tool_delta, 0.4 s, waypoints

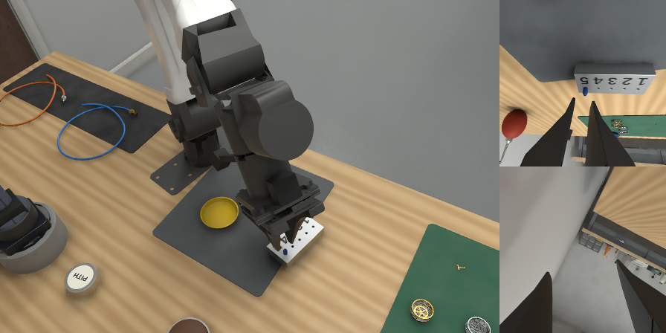R -328 370 -117, 72 27 -64, 38 61 69, 75. L 4 472 297, 28 84 -46, 88 -2 48, 19. Camera 519, -6 74 67, 100 8 0

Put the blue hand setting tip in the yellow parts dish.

L508499512500499500500
